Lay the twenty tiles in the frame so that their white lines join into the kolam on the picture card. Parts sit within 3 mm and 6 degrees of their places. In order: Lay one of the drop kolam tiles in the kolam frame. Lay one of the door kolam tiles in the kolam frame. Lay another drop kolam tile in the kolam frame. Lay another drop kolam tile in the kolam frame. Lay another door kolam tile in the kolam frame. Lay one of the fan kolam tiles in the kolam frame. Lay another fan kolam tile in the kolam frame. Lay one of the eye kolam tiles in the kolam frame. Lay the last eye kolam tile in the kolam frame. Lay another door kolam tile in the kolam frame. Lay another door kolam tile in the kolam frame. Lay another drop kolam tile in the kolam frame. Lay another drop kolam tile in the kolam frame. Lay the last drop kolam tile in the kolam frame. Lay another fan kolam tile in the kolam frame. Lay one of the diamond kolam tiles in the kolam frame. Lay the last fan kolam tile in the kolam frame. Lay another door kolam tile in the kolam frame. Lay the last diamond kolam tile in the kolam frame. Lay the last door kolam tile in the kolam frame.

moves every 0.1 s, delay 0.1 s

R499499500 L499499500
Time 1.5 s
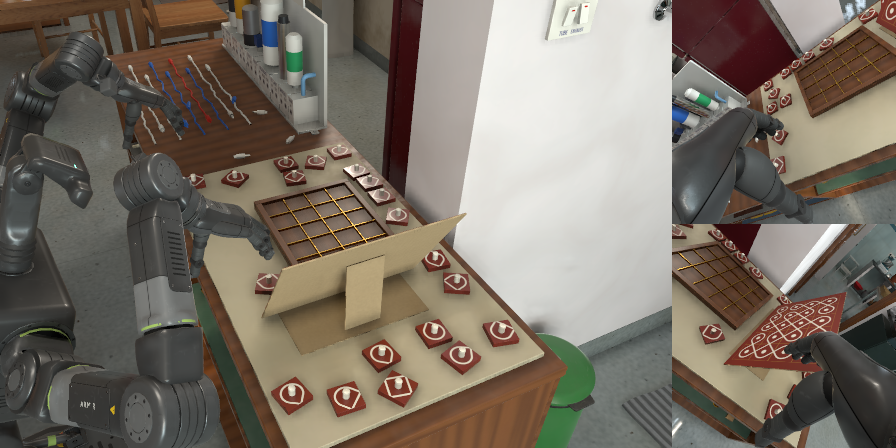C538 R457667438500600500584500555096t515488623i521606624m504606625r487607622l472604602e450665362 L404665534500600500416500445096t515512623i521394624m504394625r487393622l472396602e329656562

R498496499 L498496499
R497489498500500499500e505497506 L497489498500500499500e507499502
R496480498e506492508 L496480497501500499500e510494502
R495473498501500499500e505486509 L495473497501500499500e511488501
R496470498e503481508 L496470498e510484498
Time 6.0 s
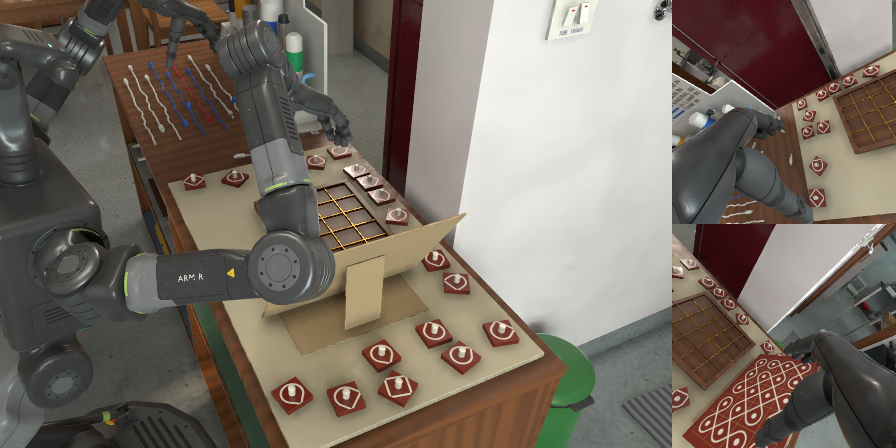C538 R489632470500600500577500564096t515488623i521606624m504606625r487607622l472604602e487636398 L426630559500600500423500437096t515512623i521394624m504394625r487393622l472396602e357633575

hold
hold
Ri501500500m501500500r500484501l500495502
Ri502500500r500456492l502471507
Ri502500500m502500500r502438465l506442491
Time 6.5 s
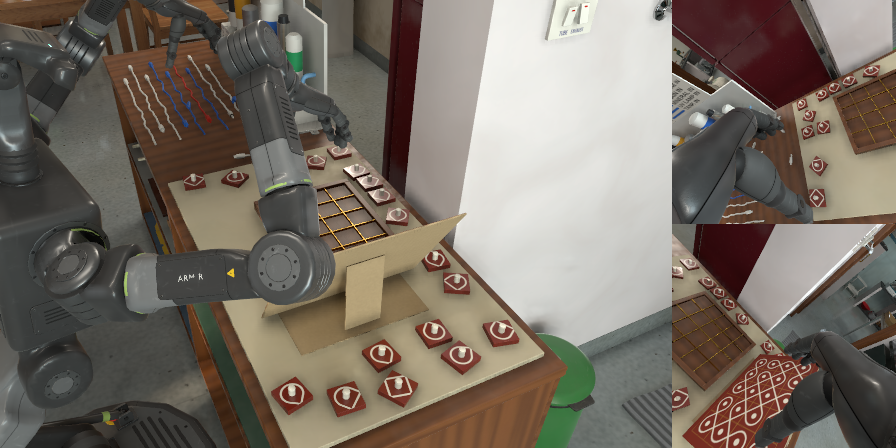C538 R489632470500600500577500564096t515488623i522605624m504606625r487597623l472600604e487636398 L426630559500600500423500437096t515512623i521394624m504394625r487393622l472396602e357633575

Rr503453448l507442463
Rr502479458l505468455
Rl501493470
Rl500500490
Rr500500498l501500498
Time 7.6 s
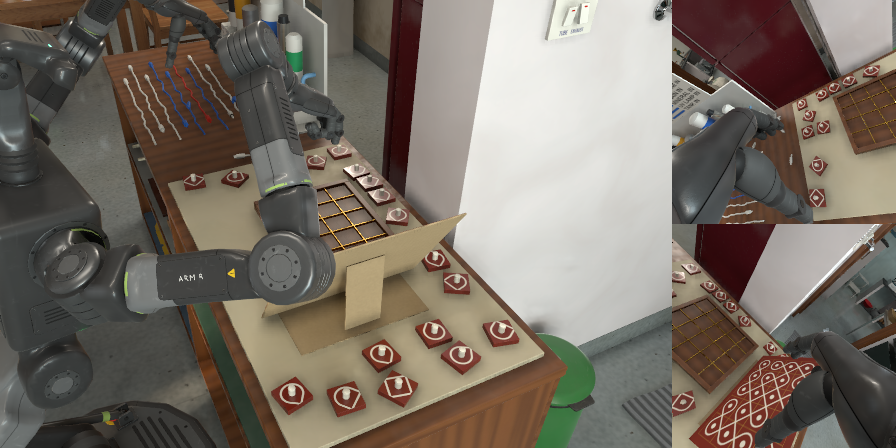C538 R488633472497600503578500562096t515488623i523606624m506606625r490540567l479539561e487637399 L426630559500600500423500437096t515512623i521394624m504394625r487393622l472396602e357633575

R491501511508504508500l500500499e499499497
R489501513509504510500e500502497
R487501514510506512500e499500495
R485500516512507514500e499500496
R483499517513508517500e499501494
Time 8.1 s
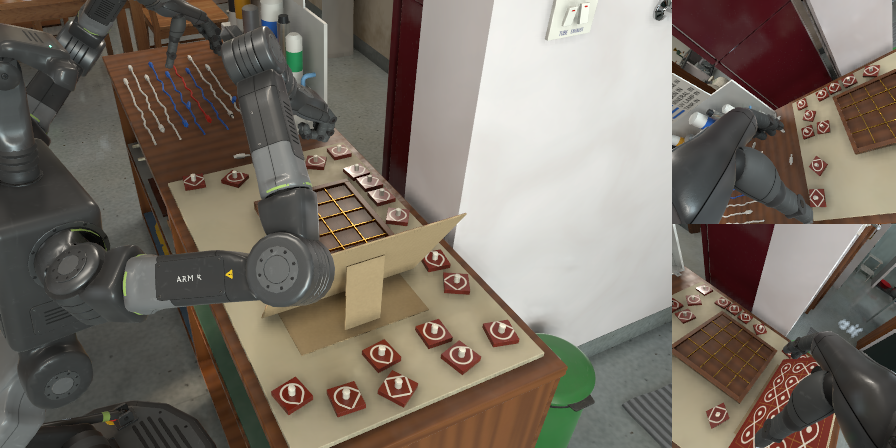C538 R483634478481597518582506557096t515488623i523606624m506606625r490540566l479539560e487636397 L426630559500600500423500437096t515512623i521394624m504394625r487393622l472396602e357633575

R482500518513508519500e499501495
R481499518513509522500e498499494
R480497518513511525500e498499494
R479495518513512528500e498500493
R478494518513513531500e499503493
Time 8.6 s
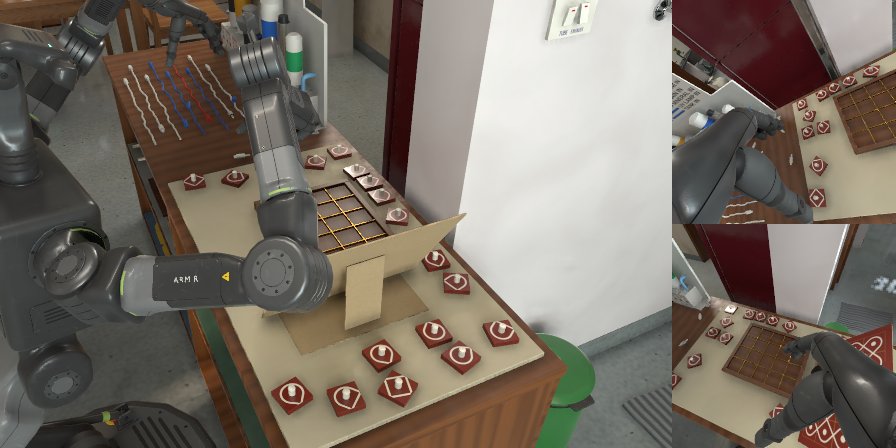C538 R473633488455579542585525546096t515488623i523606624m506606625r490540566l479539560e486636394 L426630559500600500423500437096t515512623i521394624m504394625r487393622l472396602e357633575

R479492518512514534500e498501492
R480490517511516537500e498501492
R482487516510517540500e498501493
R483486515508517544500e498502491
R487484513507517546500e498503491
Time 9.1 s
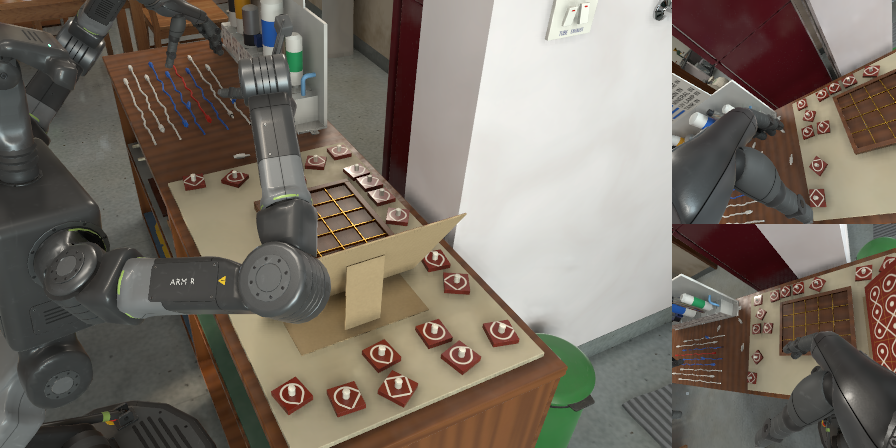C538 R463627498434534567568565534096t515488623i523606624m506606625r490540566l479539560e485637391 L426630559500600500423500437096t515512623i521394624m504394625r487393622l472396602e357633575

R491483512506518550500e497501492
R495482511504518552500e498503492
R500482509502518555500e497501492
R505483508501518557500e497502491
R510485507499517560500e497503489
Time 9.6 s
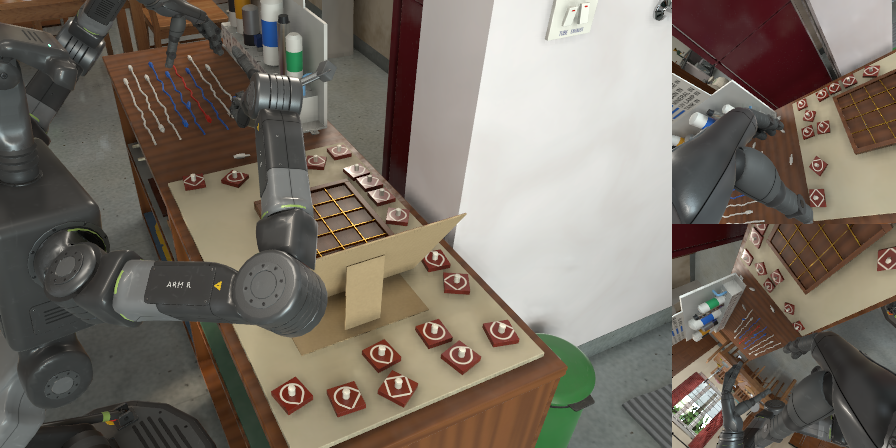C538 R461617504454478586504596527096t515488623i523606624m506606625r490540566l479539560e484637387 L426630559500600500423500437096t515512623i521394624m504394625r487393622l472396602e357633575

R514487505499516562500e497504489
R518489503498515564500e497504490
R522491502499514566500e497504491
R526491500500513568500e496502490
R530485497504512571500
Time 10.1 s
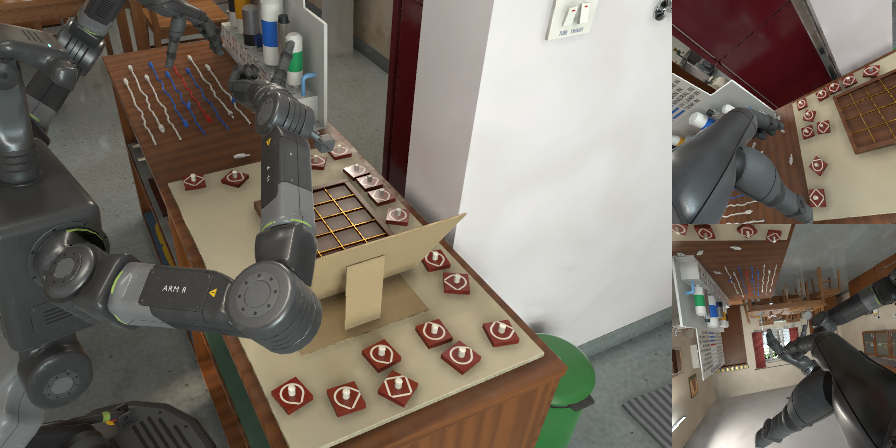C538 R472611507514463592424555534096t515488623i523606624m506606625r490540566l479539560e483639382 L426630559500600500423500437096t515512623i521394624m504394625r487393622l472396602e357633575

R532474491509512571500
R531464486515512562500
R527458481517512550500
R524459478516513540500e494494492
R522463476514513535500e494493494
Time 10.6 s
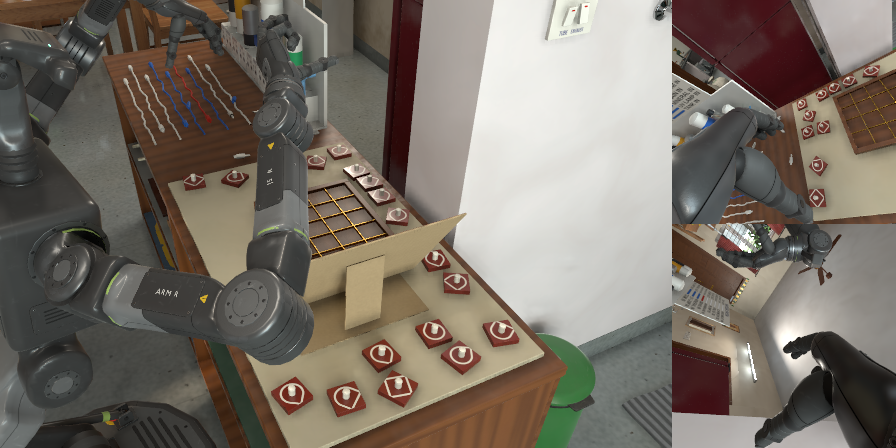C538 R489598501559487580423460550096t515488623i523606624m506606625r490540566l479539560e480638377 L426630559500600500423500437096t515512623i521394624m504394625r487393622l472396602e357633575

R520469474511514533500e494493494
R517472471510515531500e493491493
R513474467508516529500e492489494
R508477465505516527500e492488494
R506483464502516525500
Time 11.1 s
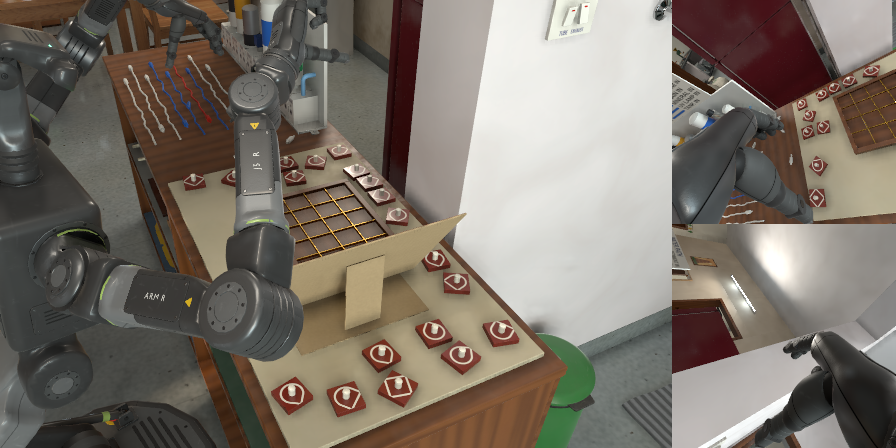C538 R499585487577512563469421553096t515488623i523606624m506606625r490540566l479539560e477633374 L426630559500600500423500437096t515512623i521394624m504394625r487393622l472396602e357633575

R508491465500516526500
R513503468497515527500
R518515472495514530500
R520525475493513532500
R518531477491513533500
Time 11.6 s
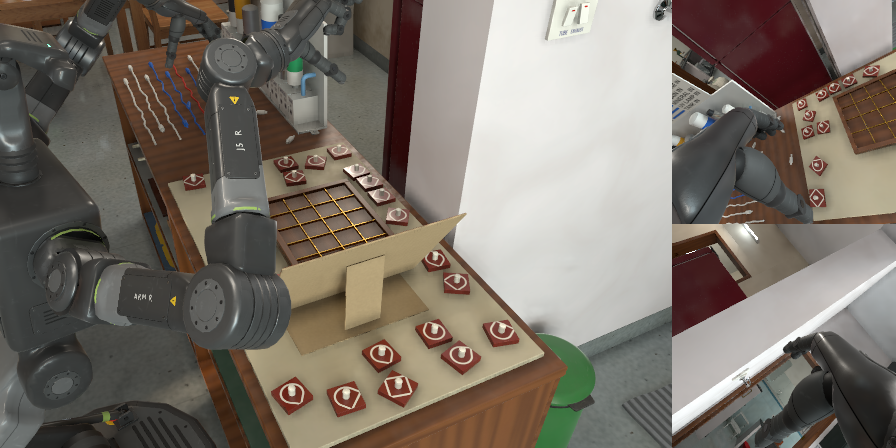C538 R506588471575550543520421558096t515488623i523606624m506606625r490540566l479539560e473628372 L426630559500600500423500437096t515512623i521394624m504394625r487393622l472396602e357633575

R514534478489511533500
R508534479489509532500
R503532480489508530500
R498528481490506527500
R494524483490505524500e499493504
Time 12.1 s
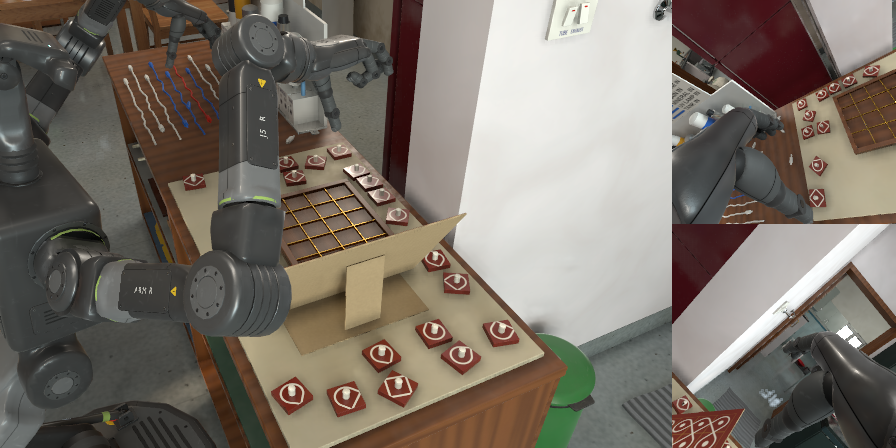C538 R510606460544588521564454562096t515488623i523606624m506606625r490540566l479539560e473625374 L426630559500600500423500437096t515512623i521394624m504394625r487393622l472396602e357633575

R491520484491503522500e498493503
R489515485491502519500
R488512486493501517500
R489509488493501514500
R490506490495500512500
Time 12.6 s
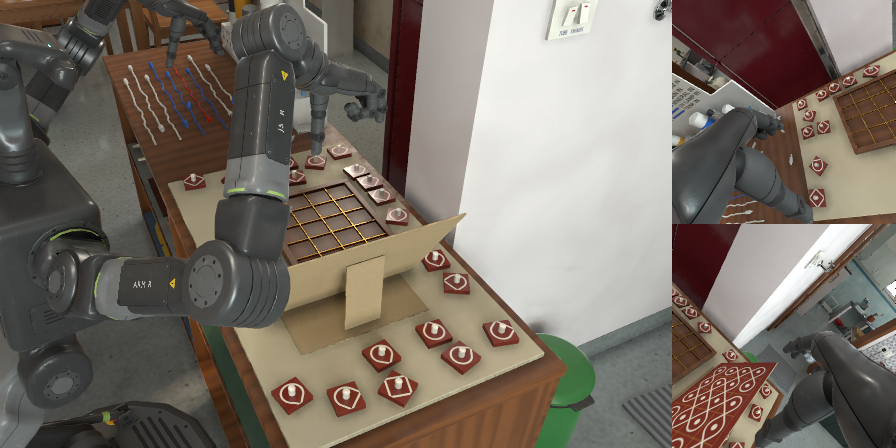C538 R505615452513599506576486563096t515488623i523606624m506606625r490540566l479539560e473623376 L426630559500600500423500437096t515512623i521394624m504394625r487393622l472396602e357633575

R491504492496500509500
R493502494497500507500
R495501496498500504500
hold
hold
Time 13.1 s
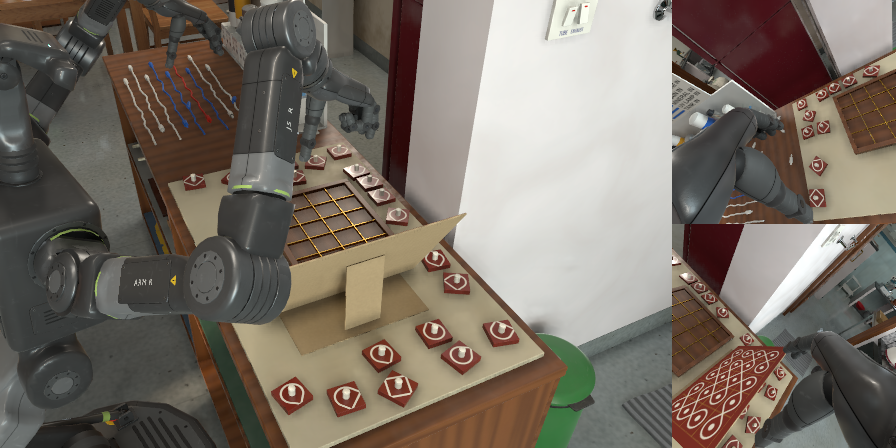C538 R502617449500600500577500564096t515488623i523606624m506606625r490540566l479539560e473622376 L426630559500600500423500437096t515512623i521394624m504394625r487393622l472396602e357633575

hold
hold
hold
R497498500
R497497500
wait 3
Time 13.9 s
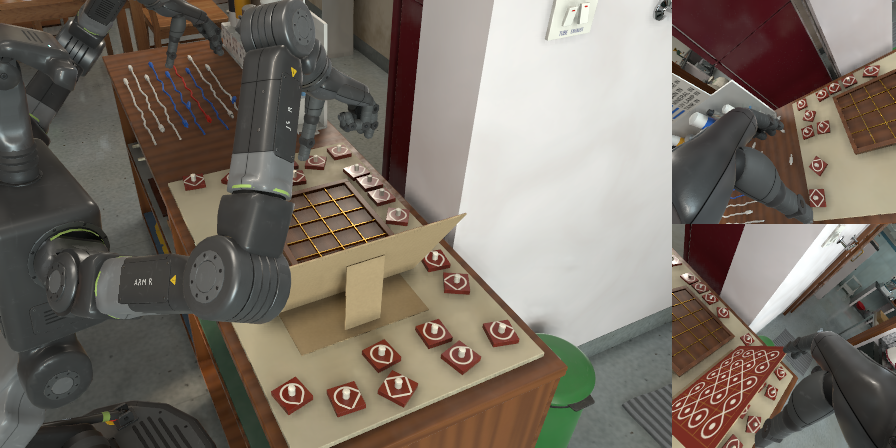C538 R501617449500600500577500564096t515488623i523606624m506606625r490540566l479539560e473622377 L426630559500600500423500437096t515512623i521394624m504394625r487393622l472396602e357633575

R500503500499498500500t500504501i500493501m500496500
R503508500498495500500t500509501i500487501m500491500
R509518499496489500500t500511501i501486501m500488500
R514527498495486499500t500513500i501488500m500488500
R520537496497489497500t500512500i500489500m500488500e503523486
R524543494501495496500t500513500i500489500m500488500e500529479
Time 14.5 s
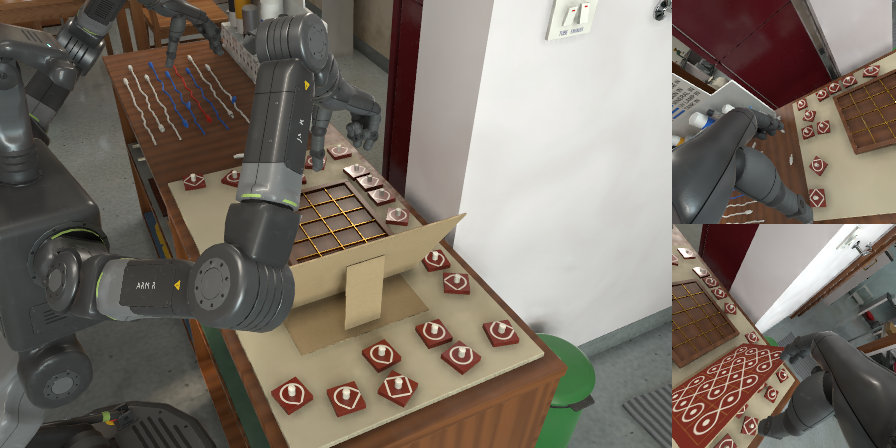C538 R505623448501600496569503572077t515500624i524590626m506594625r490540566l479539560e475626376 L426630559500600500423500437096t515512623i521394624m504394625r487393622l472396602e357633575

R527547492506504496500t500514500i500489500m500488500e497533475
R527549492509511497500t500512500i500488500m500488500
R528551493511516497500t500510500i500488500m500488500
R527550494512515498500t500509500i500494500m500488500
R527551495513509499500t500509500i500494500m500495500
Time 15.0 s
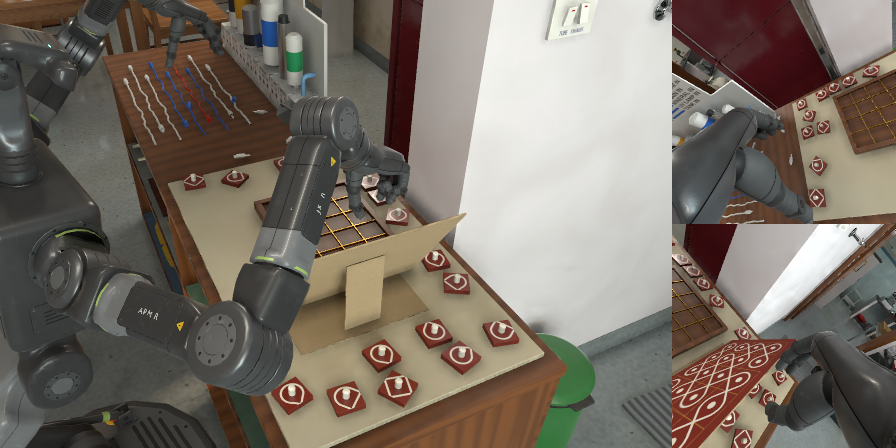C538 R520649445507600506576491565036t515520624i524570626m506573625r490540566l479539560e473644363 L426630559500600500423500437096t515512623i521394624m504394625r487393622l472396602e357633575

R527551496514502500500t500503500m500495500
R527552498510492502500t500503500
R526552500505485503500t500502499i500497499m500497499
R526552504500481503500t500509498i499496499m500495499r500500498l500500498
R525552506497481502500t500501500i500500499m500499500r500499500l501500500
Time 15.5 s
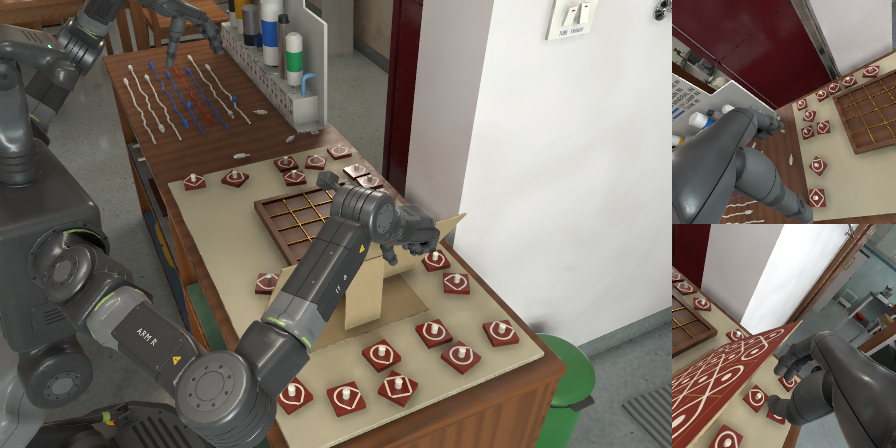C538 R532671445503598521573484566024t515526624i524565625m506566625r490540566l479539560e470653358 L426630559500600500423500437096t515512623i521394624m504394625r487393622l472396602e357633575

R524551509495481501500t500504500i500499500m500498500r500500499l501500499e518495521
R523552510494481500500t500497501i500503501m500502501r500500501l500500501e521494526
R522551512494482499500i500502501e522497532
R520549512493482498500e522501535
R517543511492483496500
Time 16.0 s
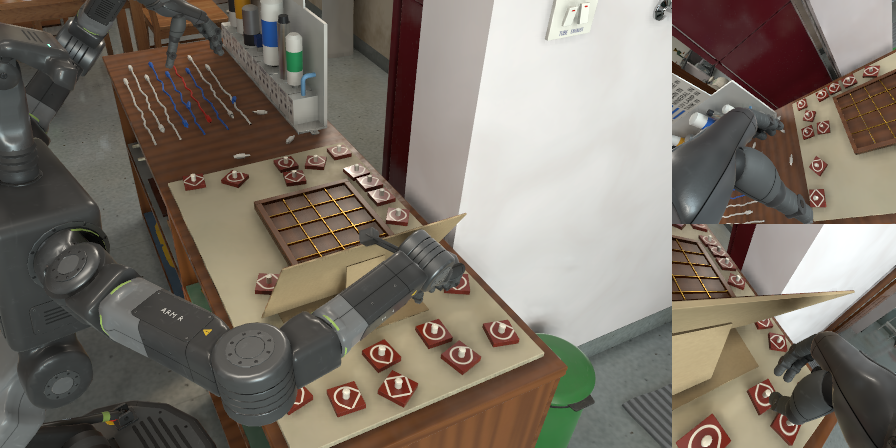C538 R543697449495599513550491586021t515529624i523565625m506565625r490540566l478539559e478652369 L426630559500600500423500437096t515512623i521394624m504394625r487393622l472396602e357633575

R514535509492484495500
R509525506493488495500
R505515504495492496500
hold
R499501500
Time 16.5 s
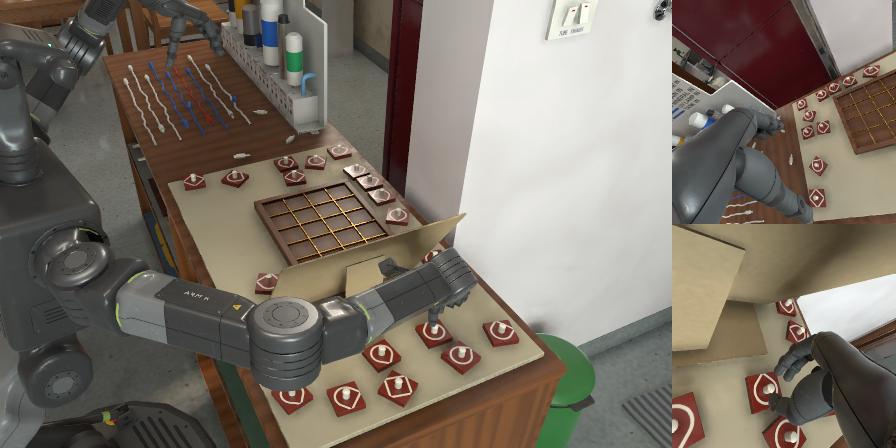C538 R550713452499600500528500596022t515528624i524566626m506566626r490540566l478539560e485654382 L426630559500600500423500437096t515512623i521394624m504394625r487393622l472396602e356633575

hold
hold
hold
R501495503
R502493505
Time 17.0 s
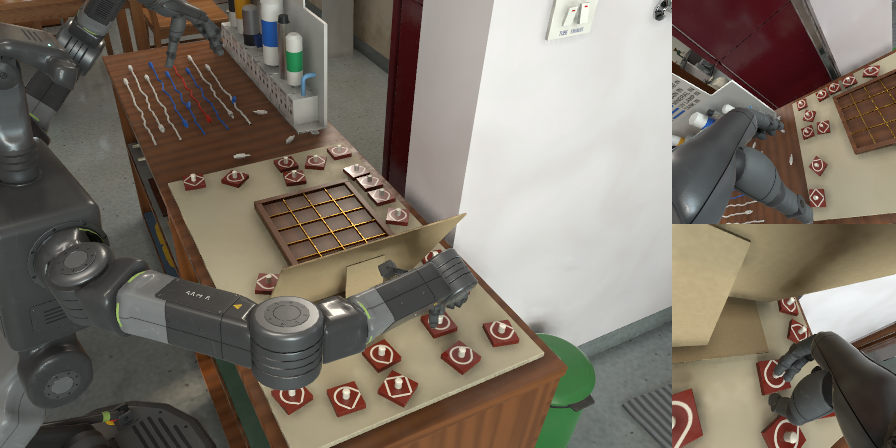C538 R550714452500600500527500596022t515528624i524566626m506566626r490540566l478539560e486654382 L426630559500600500423500437096t515512623i521394624m504394625r487393622l472396602e356633575

R504495508
R503501507
R502502505
hold
hold
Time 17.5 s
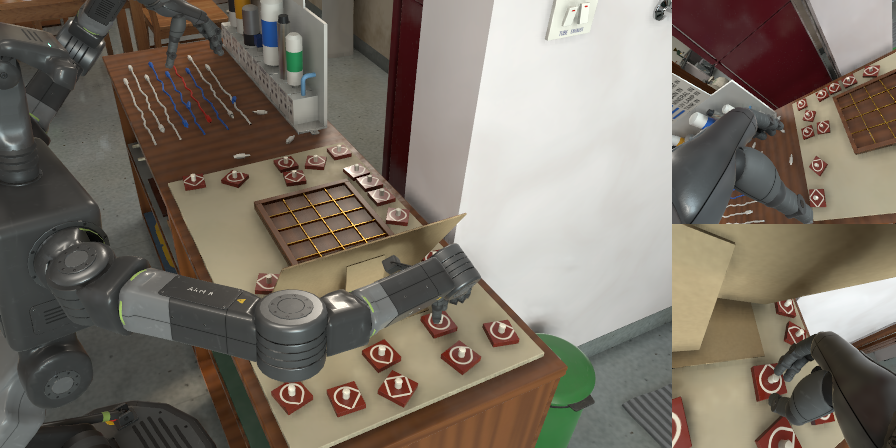C538 R552714455500600500527500596022t515528624i524566626m506566626r490540566l478539560e487655386 L426630559500600500423500437096t515512623i521394624m504394625r487393622l472396602e356633575

hold
hold
R501496504
R503494508
R504497511
R504502510
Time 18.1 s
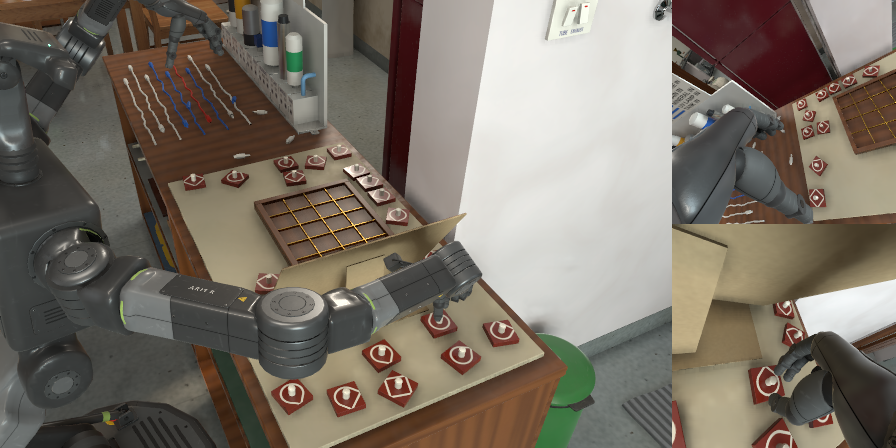C538 R553713457500600500527500596022t515528624i524566626m506566626r490540566l478539560e488654388 L426630559500600500423500437096t515512623i521394624m504394625r487393622l472396602e356633575

R502503507
hold
hold
hold
hold
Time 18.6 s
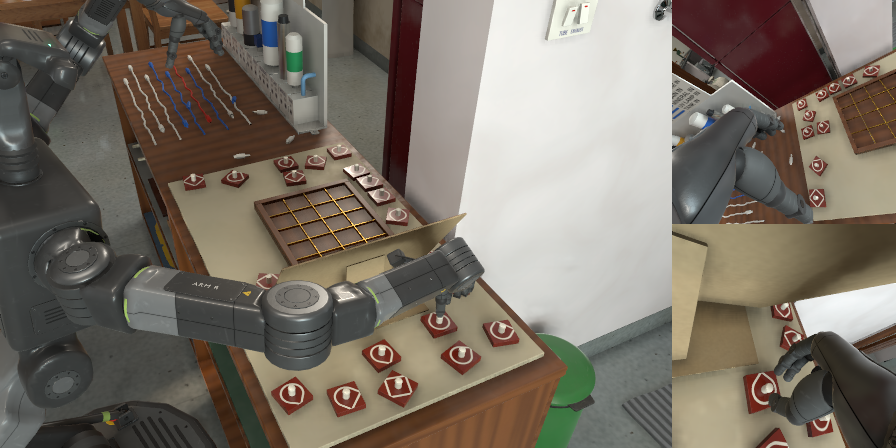C538 R554714459500600500527500596022t515528624i524566626m506566626r490540566l478539560e488655390 L426630559500600500423500437096t515512623i521394624m504394625r487393622l472396602e356633575

R499503501
R499509501i500499500m500499500
R499514501t500505499i500497499m500497499r500500499l501500499
R500514501t500502500i500497500m500497500r500500501l501500500
R499511501t500502500m500498500r500500501
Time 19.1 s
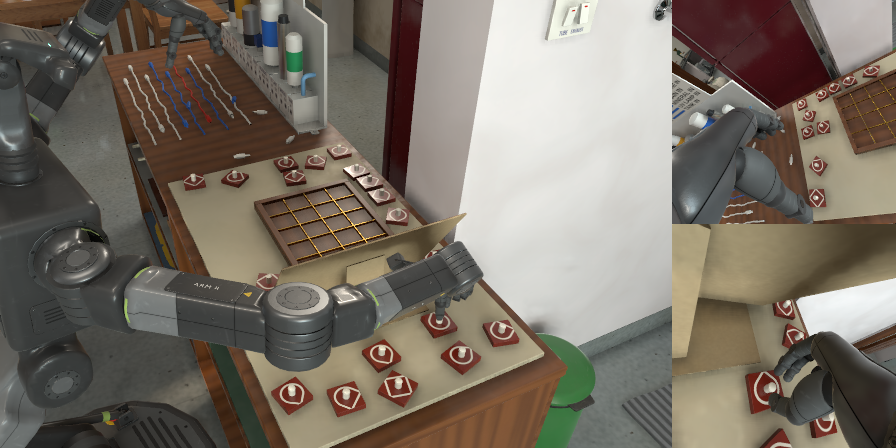C538 R554717459500600500527500596021t515529624i524565625m506565625r490540566l478539560e489656391 L426630559500600500423500437096t515512623i521394624m504394625r487393622l472396602e356633575

R499508501t500506499i500497500m500497499r500500498l500500499
R498505500t500503500i500496500m500495500r500500499l500501500e501500502
R499503500t500503501i500495500m500495500l500500501
R499501500t500501501i500495500m500496500r500500501l500500501
R499501500t500503500i500494500m500495500
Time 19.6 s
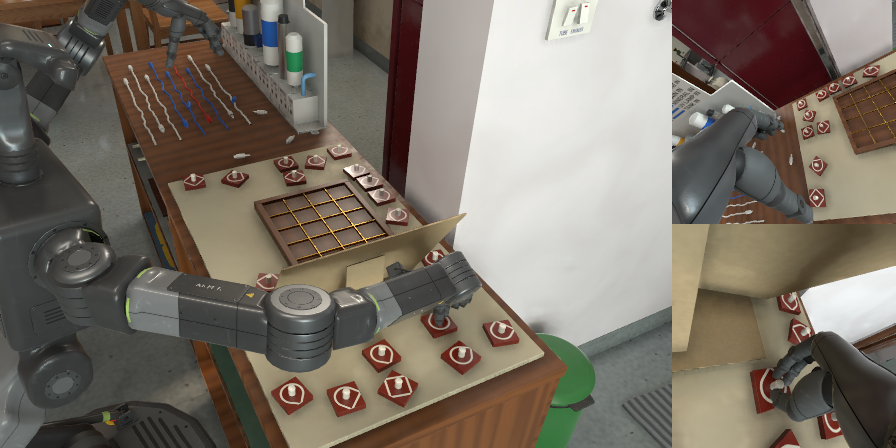C538 R555722460500600500527500596010t515534624i524559626m506559625r490540565l479539559e489658392 L426630559500600500423500437096t515512623i521394624m504394625r487393622l472396602e357633575

R498501500t500500499i500499500m500495500
Rt500505499i499498499m500499499
Rt501511497i499495498m500497498r500500498l501500498
Rt501514496i499494498m500497497r500500497l501500497
R499499500m500496498
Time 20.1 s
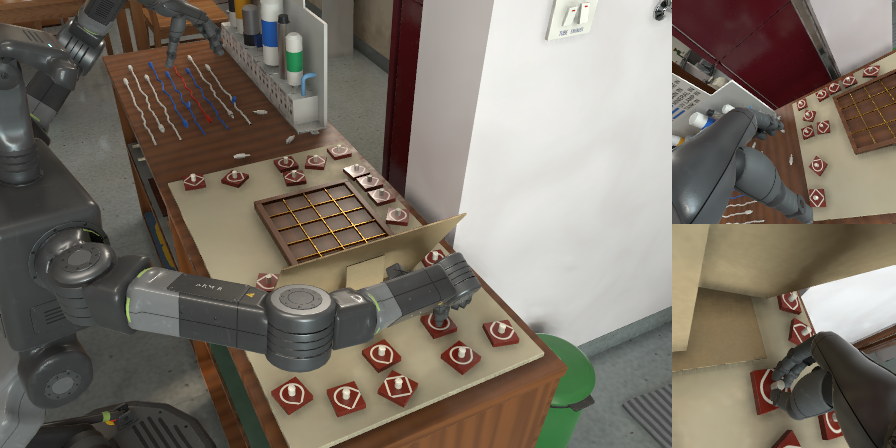C538 R555722460500600500527500596006t515535624i524557626m506556625r490540565l479539559e489658392 L426630559500600500423500437096t515512623i521394624m504394625r487393622l472396602e357633575

R499498500i499493497m500495497r500500497l501500497
R499495500499499500500r500500497
R499491501499497501500l500500498
R499485501498495501500i498494498r500500497l500500498
R499479501497493501500
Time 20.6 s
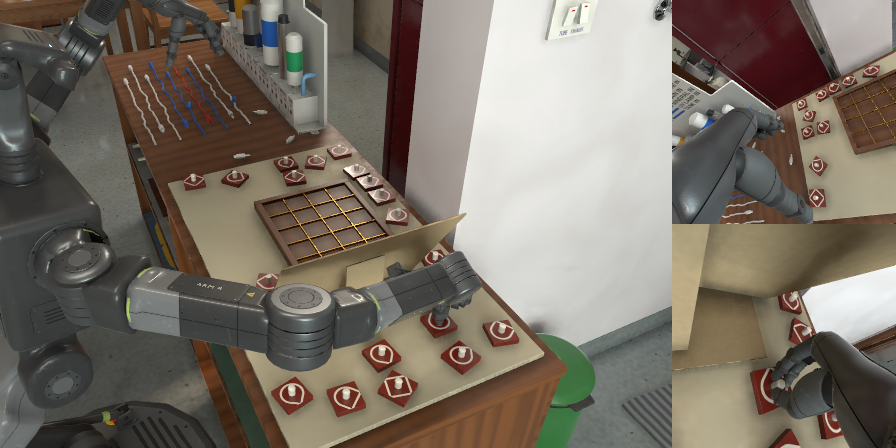C538 R555721460499600499526501597005t515536624i525556625m506556625r490540561l479539555e489658393 L426630559500600500423500437096t515512623i521394624m504394625r487393622l472396602e357633575

R499472500496491501500r500501497l500501498
R499467498496489502500
R498463494495487502500
R497460487495486503500t502512497r500501499l500501498
R495455479495486503500t502512496m499494498e501480514
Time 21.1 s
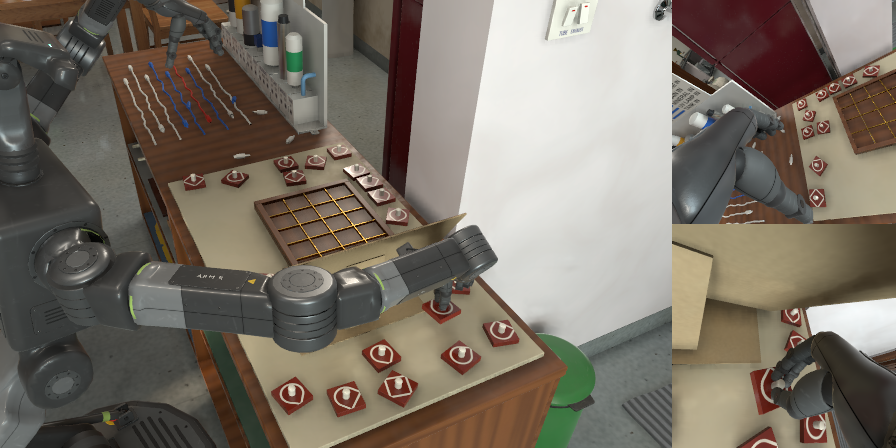C538 R555709459498600493510507599005t515536624i524556625m506556625r490541557l479540553e490654398 L426630559500600500423500437096t515512623i521394624m504394625r487393622l472396602e357633575

R493452473495486503500t502514495i498492497m499493497r499501499
R490449470495486502500t502516495i498491497r499501499l500501499
R486448470495486502500t502516494r499501499l500501500
R482448471494486502500m500493497r500502499
R477448472494486502500i497490496
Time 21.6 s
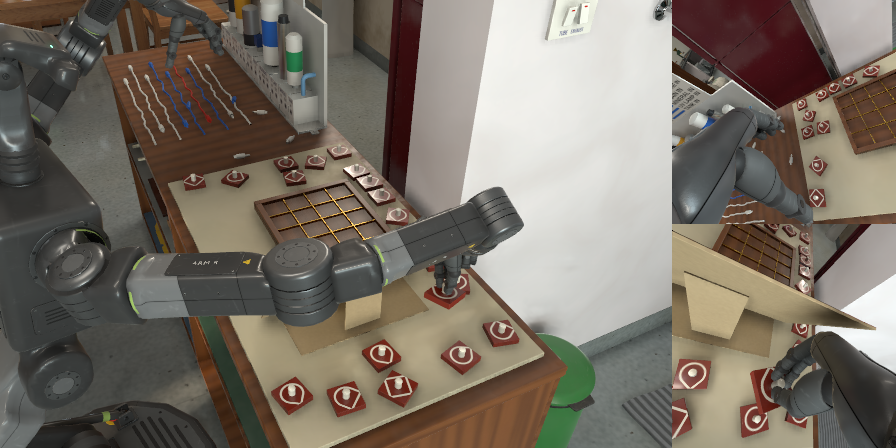C538 R552687446497599485487515598004t515537624i525557626m506556625r490542556l478542551e490644401 L426630559500600500423500437096t515512623i521394624m504394625r487393622l472396602e357633575

R474448474494487502500e492475492
R470449476495487502500e491475488
R466451478495487503500
R461454481495486503500
R459456485495487502500e487478482
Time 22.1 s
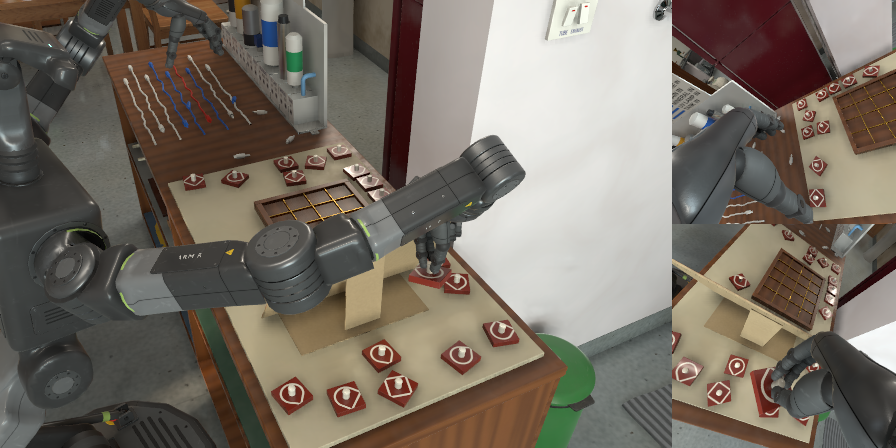C538 R538661432498597475463522590003t515538624i524557626m506556625r490543556l478542551e485632394 L426630559500600500423500437096t515512623i521394624m504394625r487393622l472396602e357633575

R455459489495487502500e480469480
R451461493495487502500e474461481
R446465498495487502500e472461482
R443470504495487502500e473467484
R442479512495487502500e479477488
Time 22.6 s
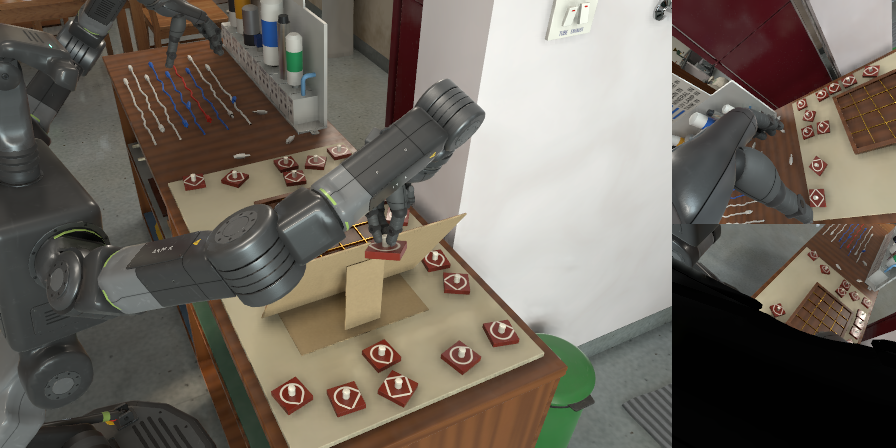C538 R519644428502595468445528579003t515538624i524557626m506556625r490543556l478542551e476619386 L426630559500600500423500437096t515512623i521394624m504394625r487393622l472396602e357633575

R443488521496487503500e489490493
R448499531497490504500e501503499
R457511540500497505500e511513504
R470522545503505504500e517520507
R483531549505511504500e519522510
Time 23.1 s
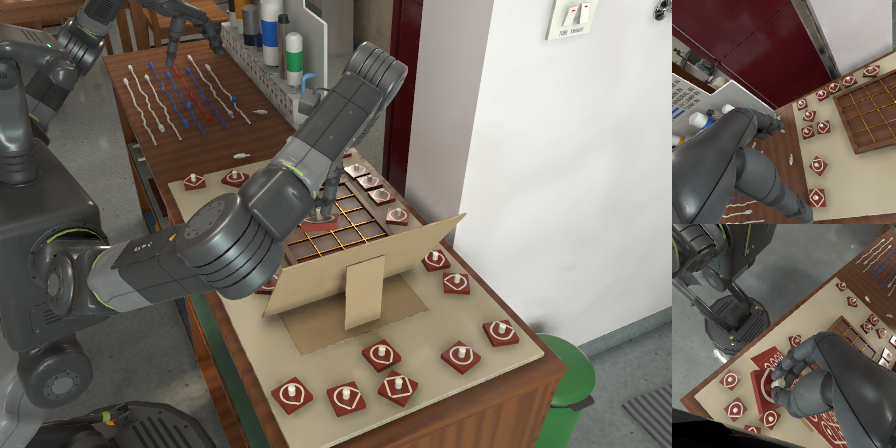C538 R494640438505593463431530566003t515538624i524557626m506556625r490543556l478542551e472615383 L426630559500600500423500437096t515512623i521394624m504394625r487393622l472396602e357633575

R495535549506514503500t502514495i497489496e516517513
R504538548506515502500
R511539546506514500500e514514517
R515539545506514500500e515517518
R519539544506515500500e514516520
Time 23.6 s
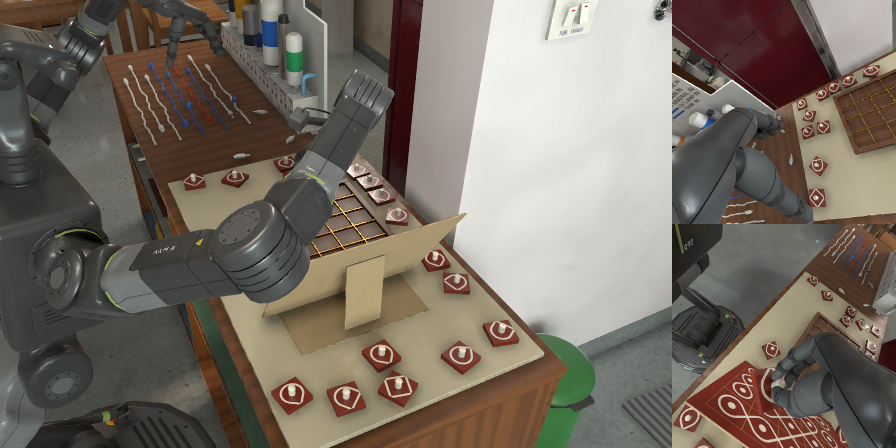C538 R492656461495595471445522581004t516537624i523557626m506555625r490543556l478542551e479622390 L426630559500600500423500437096t515512623i521394624m504394625r487393622l472396602e357633575

R521540543505515500500e512513523
R524539543505515500500e511512525
R525539542505515499500e511514526
R526538541505515499500e510515527
R526538540505515499500e509516528
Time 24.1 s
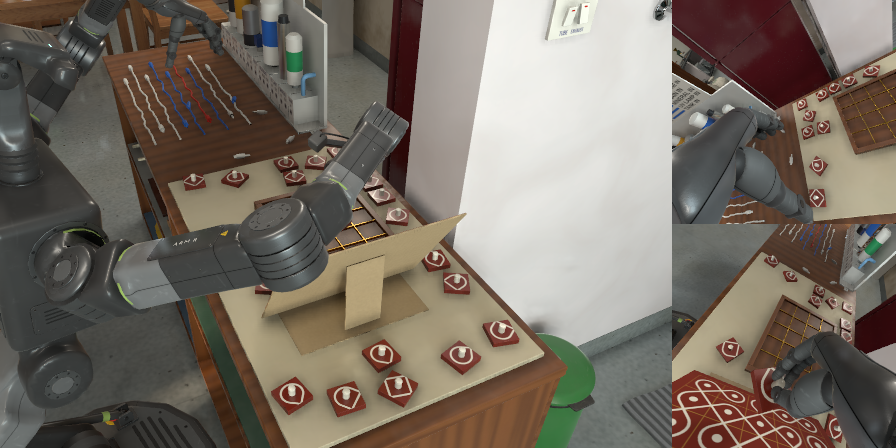C538 R503675482489597480465515593004t516537624i523557626m506555625r490543556l478542551e485629401 L426630559500600500423500437096t515512623i521394624m504394625r487393622l472396602e357633575

R527538540505515498500e510523528
R528538540505516498500t500514495i498488495e510525530
R529537540505516498500e507526531
R528535538505515498500e504521533
R525532534505515498500e503520531
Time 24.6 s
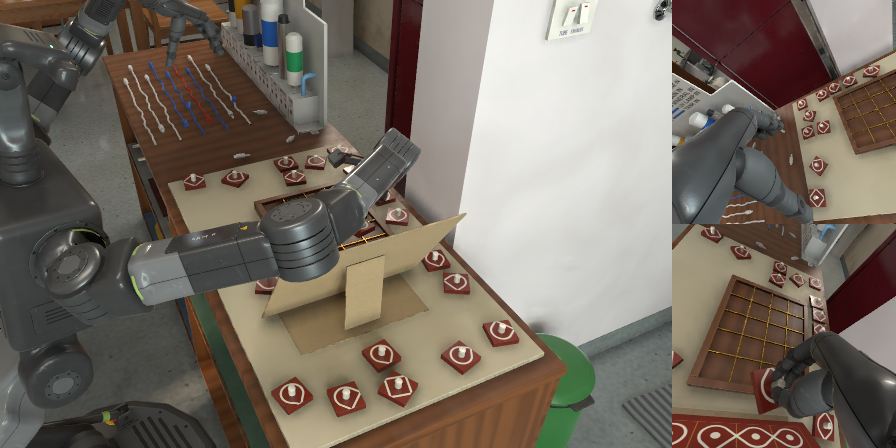C538 R516693501486598489489509599003t515537624i524557625m506555625r490543556l478542551e489638416 L426630559500600500423500437096t515512623i521394624m504394625r487393622l472396602e357633575

R522529530505515498500e502519527
R519526526504515498500e500516522
R515524521504514498500e500514517
R511522516504513499500e500511513
R506519510503511499500e500509506
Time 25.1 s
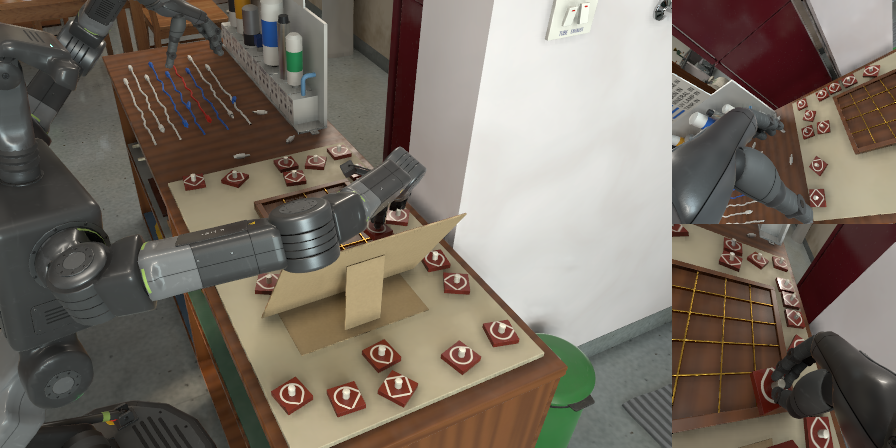C538 R526706515487599498512503599003t515537624i524556625m506555625r490543556l478542551e490646428 L426630559500600500423500437096t515512623i521394624m504394625r487393622l472396602e357633575

R503515505502508499500t501512496i498490497m500495498e500507502
R501511502501505499500t501510497i498492497m500496498e500506500
R500506500501503499500e500502499
hold
hold
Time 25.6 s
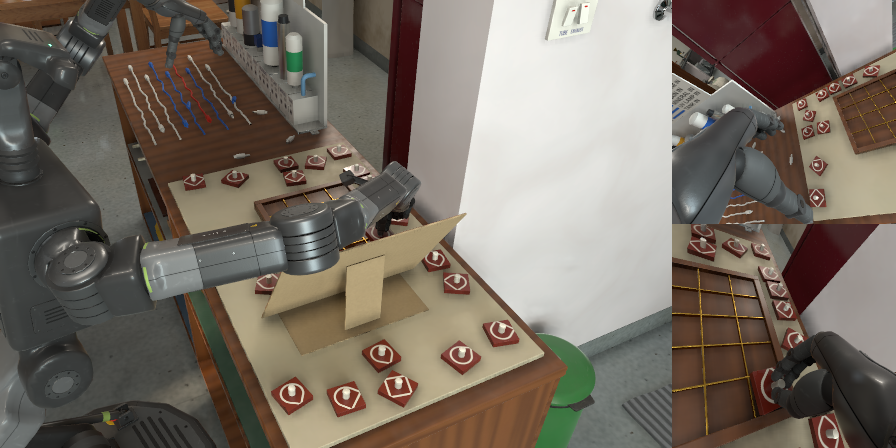C538 R528714518488599503524500597004t515537624i524556625m506555625r490543556l478542551e490648429 L426630559500600500423500437096t515512623i521394624m504394625r487393622l472396602e357633575

hold
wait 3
R500500499
hold
hold
hold
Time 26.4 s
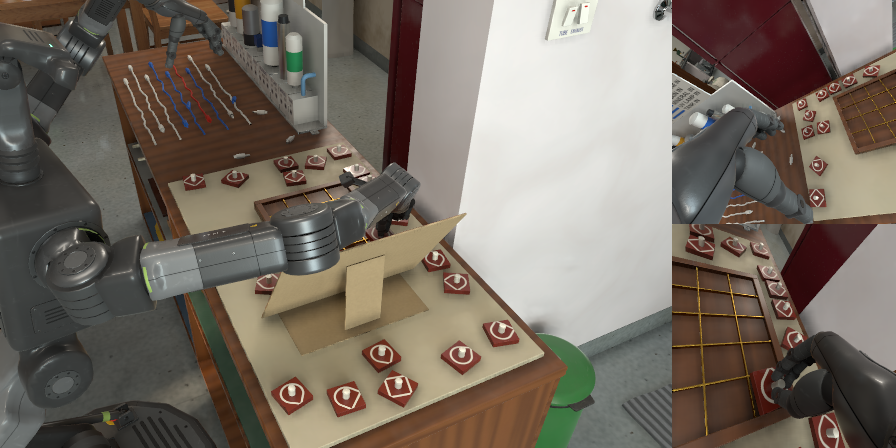C538 R529714518489599503524500597004t515537624i524556625m506555625r490543556l478542551e490649429 L426630559500600500423500437096t515512623i521394624m504394625r487393622l472396602e357633575

R499498500501504501500
R500499500502507501500
R500502499502507501500
R499505499
R499507499
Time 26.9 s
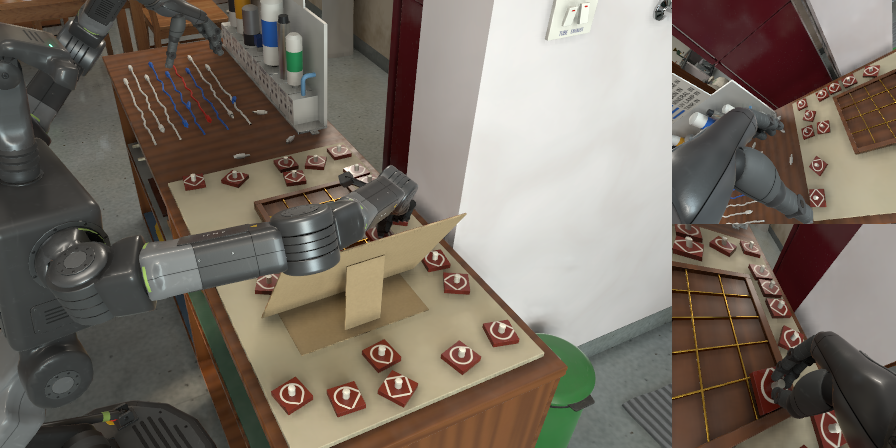C538 R529714518488599506531498595004t515537624i524556625m506555625r490543556l478542551e490648427 L426630559500600500423500437096t515512623i521394624m504394625r487393622l472396602e357633575

R499507499
R502504498
R505501498500500499500
R504501498499500497500
R500503500497500494500
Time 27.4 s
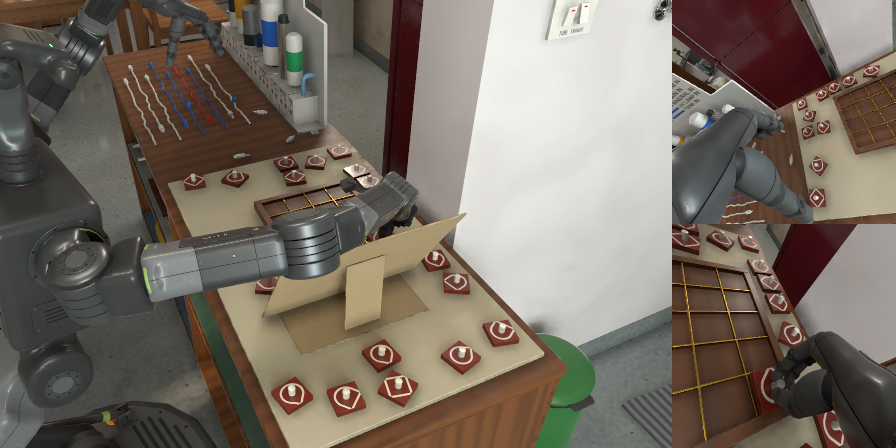C538 R530717518488599506532498595004t515537624i524556625m506555625r490543556l478542551e490650427 L426630559500600500423500437096t515512623i521394624m504394625r487393622l472396602e357633575

R497506500496500491500t502512496i498490496
R497506500497500491500t502514495i497489496m500495498
R497504500498500494500t502516494m500494497
hold
hold
